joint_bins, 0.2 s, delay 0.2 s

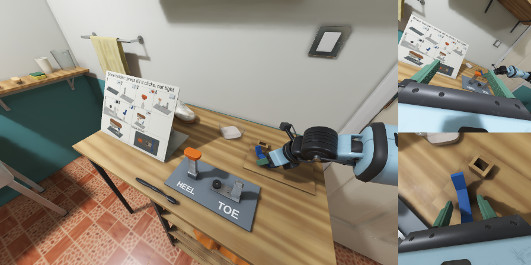R joints 127 66 -110 116 -115 51 42, 548 -297 31, 48 16 -86, 31 -95 -1, 57. L joints 27 42 48 139 -79 65 1, 403 338 293, 76 -65 -7, -61 -75 26, 110. Torso joints 351. Base. Camera 218 -7 462, 77 -7 -64, -8 -100 0

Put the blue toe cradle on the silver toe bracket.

128 127 128 127 128 128 128 132 128 128 128 128 128 128 128 255 128 128 128 128
